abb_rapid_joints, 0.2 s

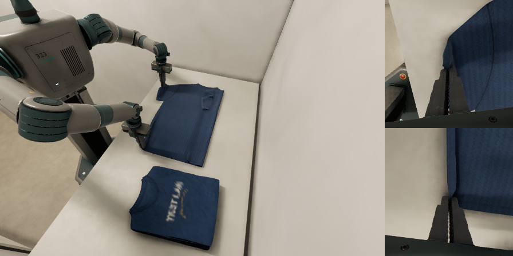R joints 96 3 -127 108 -99 54 0, 468 37 31, 3 1 -100, 95 30 3, 4. L joints -44 52 37 138 62 -101 -53, 233 502 54, -3 -1 -100, 96 29 -3, 3. Torso joints 753. Base. Camera 979 -296 839, -33 56 -76, 83 55 4
T_ROB_R: MoveAbsJ [95.7,3.0,-126.5,108.4,-99.1,53.9,-0.1], vmax, fine, tool0;
T_ROB_R: g_MoveTo 3.9;
T_ROB_L: MoveAbsJ [-44.5,51.6,36.6,137.9,62.3,-101.3,-53.1], vmax, fine, tool0;
T_ROB_L: g_MoveTo 3.3;
Set_torso [753.1];
Set_base [0.0,0.0,0.0];

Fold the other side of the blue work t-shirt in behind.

T_ROB_R: MoveAbsJ [96.4,3.2,-125.4,106.6,-94.9,54.6,-4.1], vmax, fine, tool0;
T_ROB_R: g_MoveTo 1.6;
T_ROB_L: MoveAbsJ [-40.3,54.8,37.0,136.2,67.1,-104.7,-51.6], vmax, fine, tool0;
T_ROB_L: g_MoveTo 0.3;
Set_base [-0.2,-0.1,0.0];
